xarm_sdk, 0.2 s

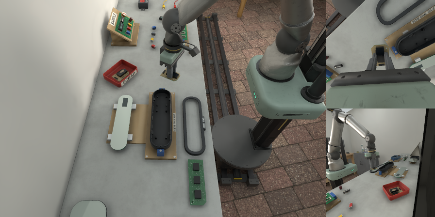R 508 97 100, 0 0 -100, 48 88 0, 21. Camera 533 724 709, 1 -59 -81, -100 -2 0
arm.set_servo_cartesian([507.5, 96.6, 99.8, 180.0, 0.1, 151.1])
arm.set_gripper_position(161)

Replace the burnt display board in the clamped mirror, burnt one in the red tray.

arm.set_servo_cartesian([513.6, 112.1, 99.8, 180.0, 0.1, 169.6])
arm.set_gripper_position(115)
